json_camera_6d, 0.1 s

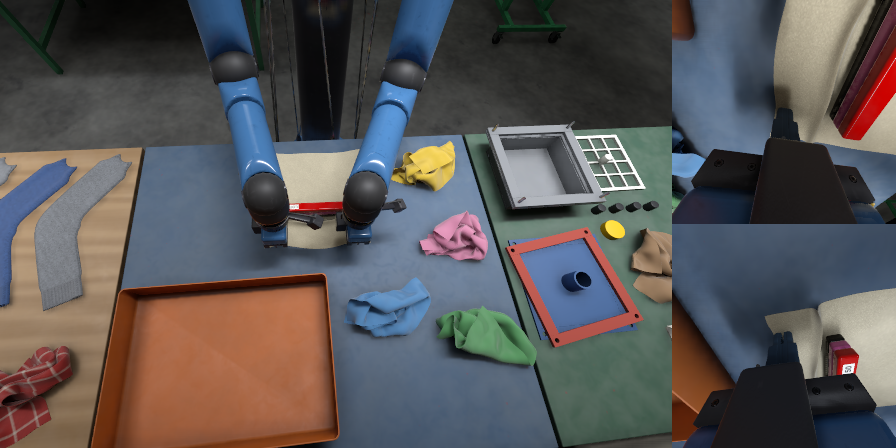R -134 36 727, -5 39 92, -7 -92 38, 2. L 40 30 740, -5 39 92, -7 -92 38, 0. Base. Camera 704, 6 -39 -92
{"right": {"position": [-0.134, 0.036, 0.727], "rotation": [-0.996, 0.047, -0.076, -0.073, -0.921, 0.383], "gripper": 0.002}, "left": {"position": [0.040, 0.030, 0.740], "rotation": [-0.996, 0.047, -0.079, -0.073, -0.922, 0.381], "gripper": 0.000}, "base": [0.000, 0.000, 0.000]}

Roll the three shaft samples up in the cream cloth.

{"right": {"position": [-0.134, 0.036, 0.728], "rotation": [-0.996, 0.048, -0.076, -0.073, -0.922, 0.381], "gripper": 0.006}, "left": {"position": [0.041, 0.029, 0.740], "rotation": [-0.996, 0.047, -0.078, -0.073, -0.922, 0.381], "gripper": 0.015}, "base": [0.000, 0.000, 0.000]}
